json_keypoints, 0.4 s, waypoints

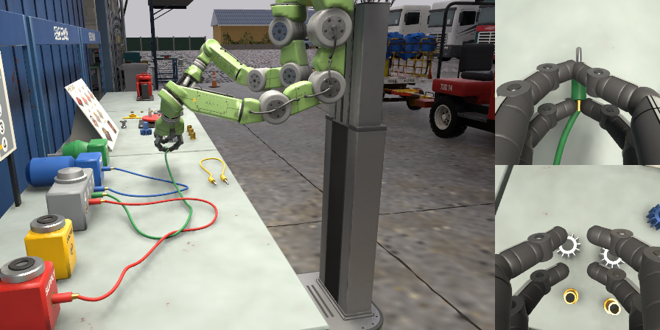R 495 -478 200, 62 16 -77, 25 -97 0, 16, tips 18 -16 147, 18 16 146, -18 16 147, -18 -16 147. L 570 -33 84, 10 -66 -74, -99 -15 0, 0, tips 18 1 144, 18 -6 148, -18 -8 145, -18 11 146. Base. Camera 604 1428 427, -21 -94 -28, -98 22 -1
{"right": {"points": [420.3, -497.1, 291.8, 490.5, -461.0, 199.7, 499.3, -495.6, 199.8], "thumb": [18.4, -15.6, 146.6], "index": [18.4, 16.0, 146.3], "middle": [-18.4, 16.3, 146.9], "ring": [-18.4, -16.2, 146.9]}, "left": {"points": [557.3, 46.6, 173.0, 559.7, -34.4, 83.9, 579.5, -31.4, 84.0], "thumb": [18.4, 1.3, 144.4], "index": [18.4, -6.2, 148.3], "middle": [-18.4, -7.7, 145.4], "ring": [-18.4, 10.6, 145.7]}, "base": [0.0, 0.0, 0.000]}

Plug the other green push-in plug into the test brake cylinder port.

{"right": {"points": [420.3, -498.1, 291.4, 490.5, -462.0, 199.3, 499.2, -496.3, 199.3], "thumb": [18.4, -15.7, 146.6], "index": [18.4, 16.1, 146.2], "middle": [-18.4, 16.8, 147.2], "ring": [-18.4, -16.1, 146.2]}, "left": {"points": [557.0, 45.7, 173.1, 559.4, -35.3, 83.9, 579.2, -32.2, 84.0], "thumb": [18.4, -37.2, 109.9], "index": [18.4, 50.9, 83.3], "middle": [-18.4, 44.1, 91.5], "ring": [-18.4, -43.3, 92.2]}, "base": [0.0, -10.9, 0.000]}
